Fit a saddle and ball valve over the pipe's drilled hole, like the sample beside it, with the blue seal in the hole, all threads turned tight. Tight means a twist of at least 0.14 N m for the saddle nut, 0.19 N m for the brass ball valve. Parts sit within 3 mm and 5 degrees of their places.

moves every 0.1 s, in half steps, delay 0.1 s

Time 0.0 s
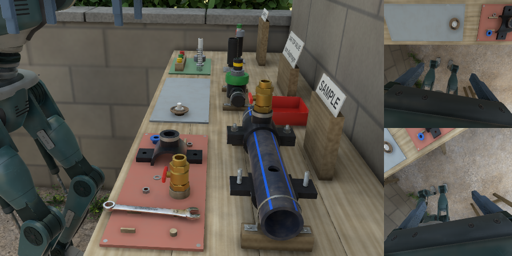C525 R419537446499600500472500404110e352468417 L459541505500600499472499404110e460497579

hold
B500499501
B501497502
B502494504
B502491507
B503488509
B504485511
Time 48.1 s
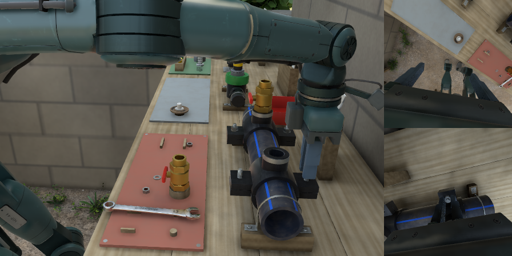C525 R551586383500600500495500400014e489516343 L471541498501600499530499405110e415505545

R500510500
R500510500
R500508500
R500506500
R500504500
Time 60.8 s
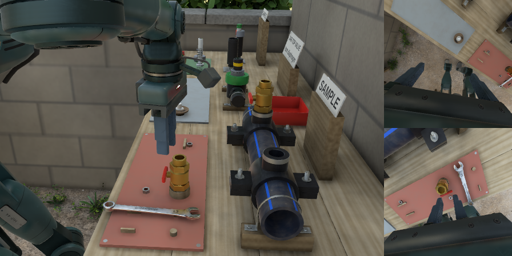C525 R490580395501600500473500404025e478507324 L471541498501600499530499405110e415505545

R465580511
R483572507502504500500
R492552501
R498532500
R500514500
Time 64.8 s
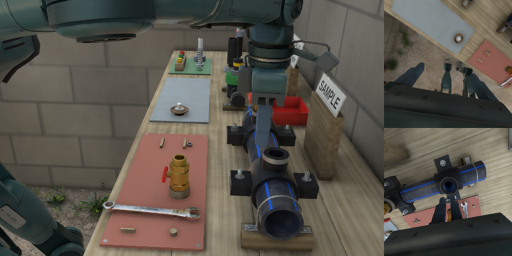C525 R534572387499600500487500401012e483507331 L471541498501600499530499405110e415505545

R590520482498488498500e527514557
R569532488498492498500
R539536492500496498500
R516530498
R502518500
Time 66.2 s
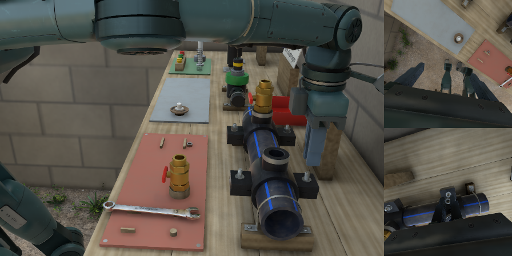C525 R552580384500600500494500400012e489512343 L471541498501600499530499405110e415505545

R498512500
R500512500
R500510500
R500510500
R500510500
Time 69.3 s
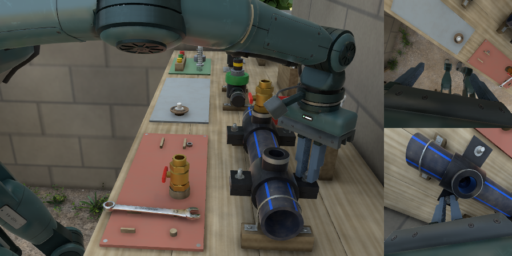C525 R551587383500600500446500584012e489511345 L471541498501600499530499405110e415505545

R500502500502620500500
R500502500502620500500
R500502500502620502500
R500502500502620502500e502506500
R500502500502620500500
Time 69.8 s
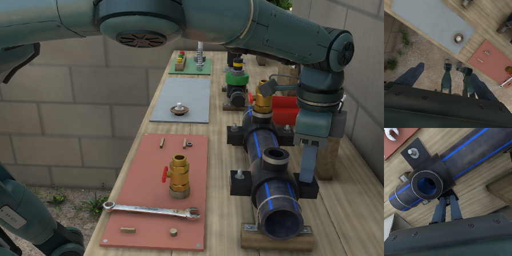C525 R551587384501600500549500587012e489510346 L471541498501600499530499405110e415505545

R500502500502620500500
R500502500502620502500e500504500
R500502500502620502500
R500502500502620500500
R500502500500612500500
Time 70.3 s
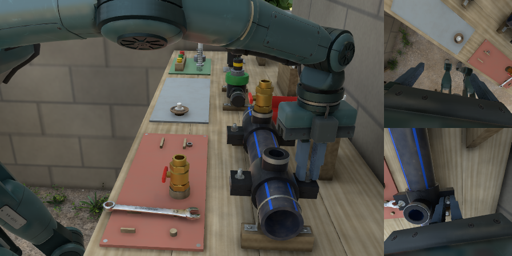C525 R551587384500600500600500508012e490511346 L471541498501600499530499405110e415505545

R500502500500570502500
R500502500500526500500
R500502500500504500500
hold
R500502500500500500510
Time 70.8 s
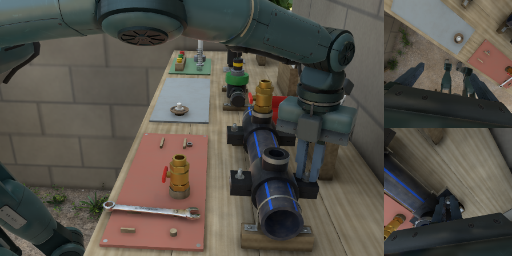C525 R551587384500600499584499446012e490510346 L471541498501600499530499405110e415505545

R500502500500500500507
hold
hold
R500500500500492500500
R500498500500452500500
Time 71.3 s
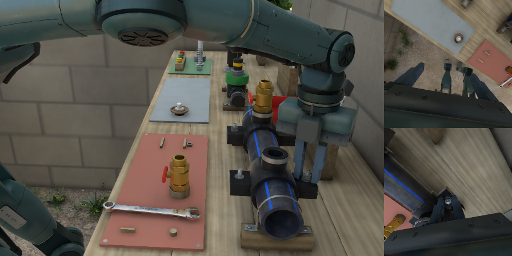C525 R551588384500600499584500446019e490510346 L471541498501600499530499405110e415505545

R502496500500408500500
R500496500500384500500
R500496498498380500500
R500498500498380500500
R500500500500382500500
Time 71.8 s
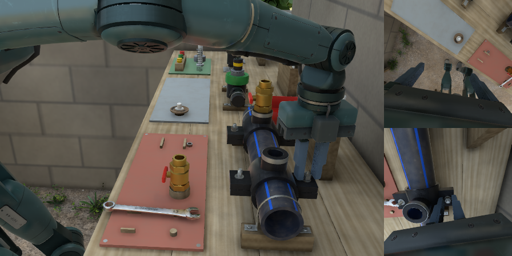C525 R551587384500600500598500521019e490512345 L471541498501600499530499405110e415505545

R500500500500382500500
R500500500500380498500
R500500500500380498500
R500500500498380500500
R500500500498380500500e500504500
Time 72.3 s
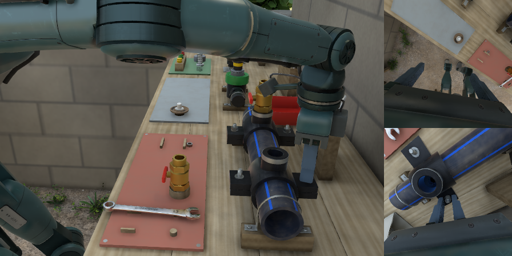C525 R551587384501600500527500596019e489515343 L471541498501600499530499405110e415505545

R500500500500380500500
R500500500500380500500
R500500500500382500500
R500500500500382500500
R500502500500380500500e500498502
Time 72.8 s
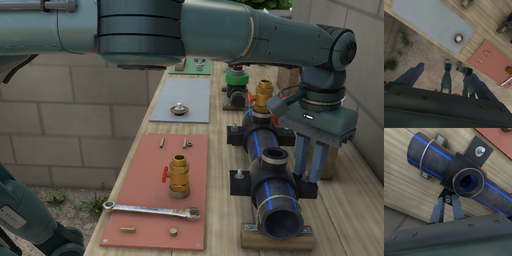C525 R551587384500600501428499569019e489517343 L471541498501600499530499405110e415505545

R500500500500380498500
R500498502500380498500
R500502498498380500500
R500502500498380500500
R500500500500380500500
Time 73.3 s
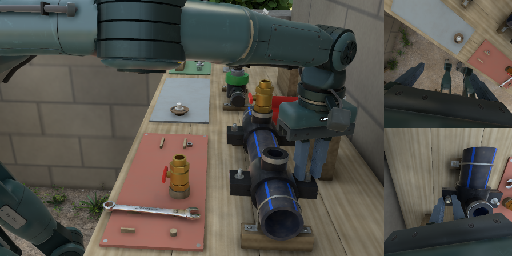C525 R551587384500600500402500478019e489517343 L471541498501600499530499405110e415505545

R500498500500380500500
R500500500498382500500
R500500500498390498481
R500500500500428500500
R500500500500472500500
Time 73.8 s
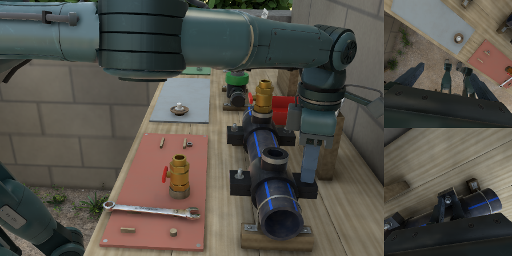C525 R551587384500600499482499402014e489519343 L471541498501600499530499405110e415505545

hold
R500500500500508500500
R500500500500548500500e498492500
R500500500500594500500
R500500500502616500500
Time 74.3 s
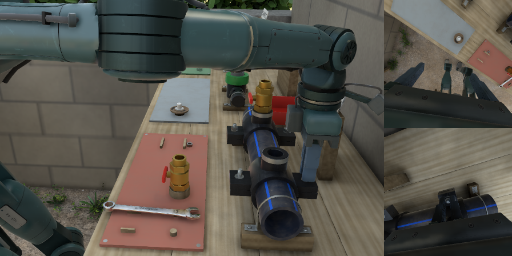C525 R551587384500600500489500401012e490519343 L471541498501600499530499405110e415505545

R500500500502620500500
R500500500502620500500
R500500500502620500500e500492500
R500500500502620500500
R500500500502620500500
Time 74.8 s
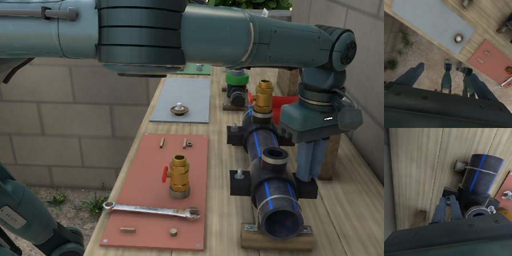C525 R551587384500600500405500470012e489518343 L471541498501600499530499405110e415505545

R500500500502620500500
R500500500502620500500
R500500500502620500500e503490504
R500500500502620500500
R500500500500620500500
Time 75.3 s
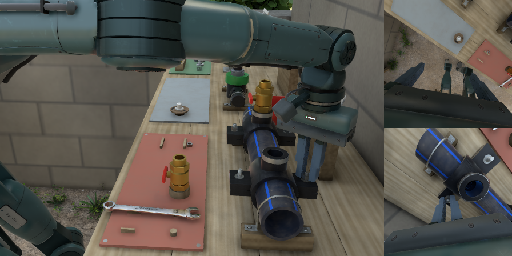C525 R551587384500600500429500571012e489516343 L471541498501600499530499405110e415505545

R502500500500620502500
R502500500502620502500
R502500500502620500500
R502500500500620500500e499488504
R502500500500620500500
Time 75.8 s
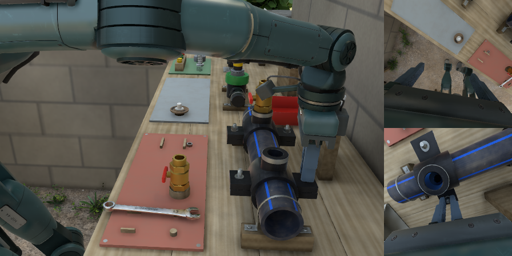C525 R551587384500600500520500598012e490515344 L471541498501600499530499405110e415505545

R502500500500622500500
R502500500500622500500
R502500500502620500500
R500500500502620500500e499484504
R500500500500620500500
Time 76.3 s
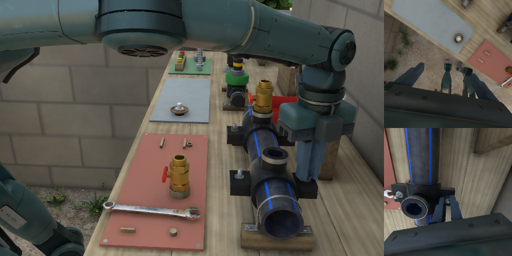C525 R551587384500600500599500516012e490513345 L471541498501600499530499405110e415505545

R500500500500612500500
R500500500500572500500
hold
R500500500500504500500
hold
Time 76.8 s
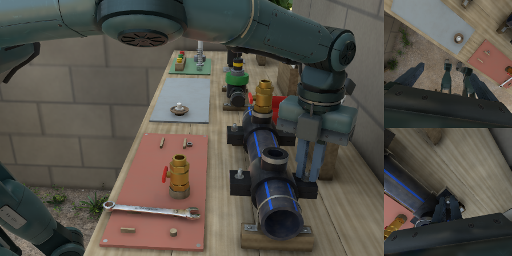C525 R551587384500600500583500444012e490510346 L471541498501600499530499405110e415505545

R500500500500500500510
R500500500500500500507
hold
hold
R500500500500492500500
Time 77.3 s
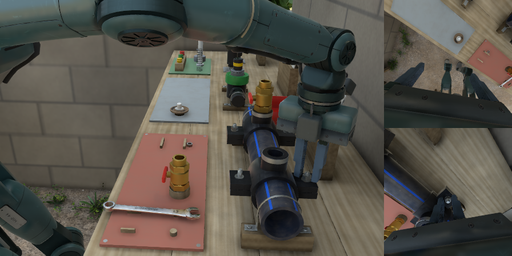C525 R551587384500600500583500444019e490510346 L471541498501600499530499405110e415505545

R500500500500452500500
R500500500500408500500
R500500498498384498500
R500500500498380498500
R500500500500380500500
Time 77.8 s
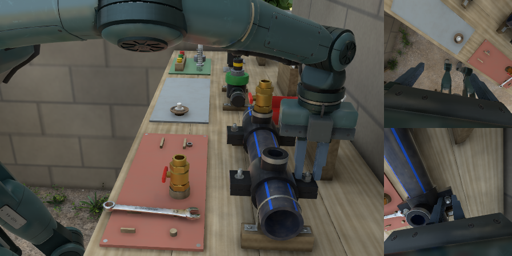C525 R551587384500600500600500496019e490512345 L471541498501600499530499405110e415505545

R502500500500380500500
R502502500498380500500
R500500500498380500500
R500500500500380500500e500504498
R498500500500380500500
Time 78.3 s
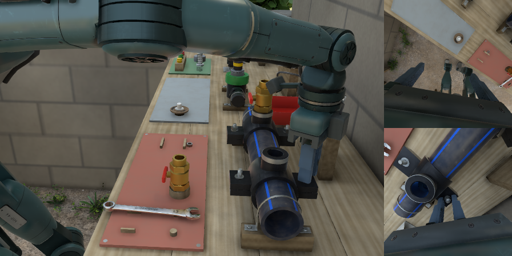C525 R551587384500600500559500581019e490515344 L471541498501600499530499405110e415505545

R500500500500380498500
R500500500500380500500
R500500500500382500500
R500500500500382500500
R500500500498380498500e500500500
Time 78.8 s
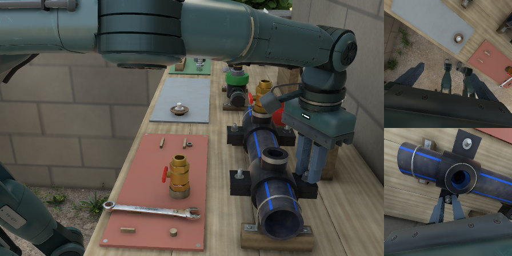C525 R551587384500600501446499584019e490516343 L471541498501600499530499405110e415505545

R500500500498380498500
R500500502500380500500
R500502498500380500500
R500500498500380500500
R500500500498380500500
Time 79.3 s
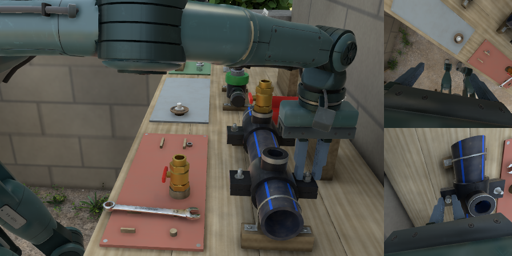C525 R551587384500600500400500502019e489518343 L471541498501600499530499405110e415505545

R500500502498380500500
R500500502500380500500e498496500
R500500500500380500500
R500498500500388500481
R500500500498428500500
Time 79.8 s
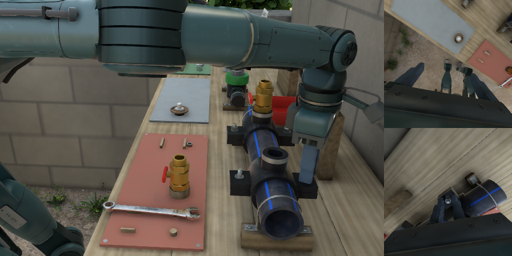C525 R551587384500600500452500412019e490518343 L471541498501600499530499405110e415505545

hold
R500500500500496500500
R500500500500508500500
R500500500500548500500
R500500500500592500500
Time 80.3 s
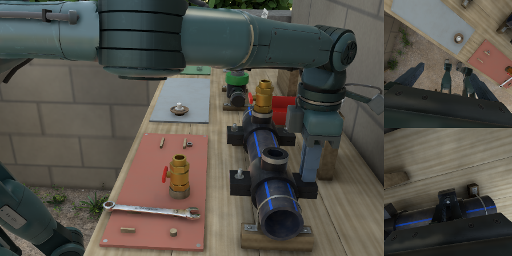C525 R551587384499600500491500400012e490519343 L471541498501600499530499405110e415505545

R500500500500616500500
R500500500502620500500
R500500500502620500500
R500500500502620500500e500490500
R500500500500620500500
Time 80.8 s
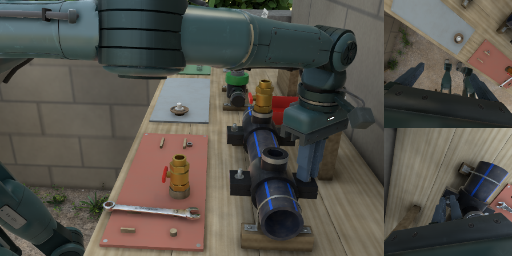C525 R551587384499600500413500451012e490519343 L471541498501600499530499405110e415505545

R500500500500620500500
R500500500502620500500
R500500500502620500500
R500500500502620500500
R500500500500620500500e501490504
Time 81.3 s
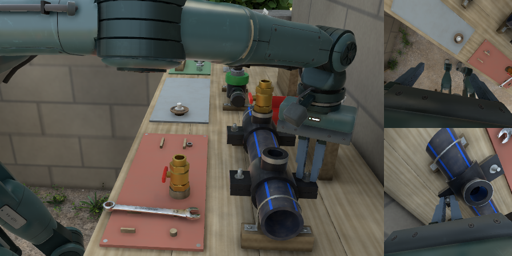C525 R551587384500600500411500545012e489517343 L471541498501600499530499405110e415505545

R500500500500620500500
R500500500500620500500
R502500500502620500500
R502500500502620500500
R502500500502620500500e503492506
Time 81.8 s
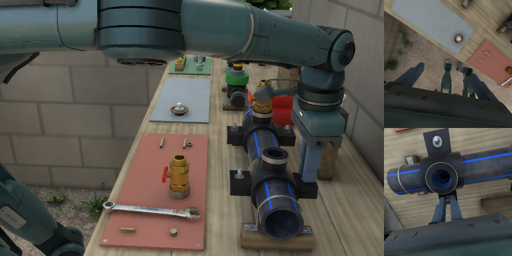C525 R551587384500600500510500599012e489515343 L471541498501600499530499405110e415505545

R502500500502620500500
R500500500502620500500
R500500500502620500500
R500500500502620500500e501488506
R500500500502620500500
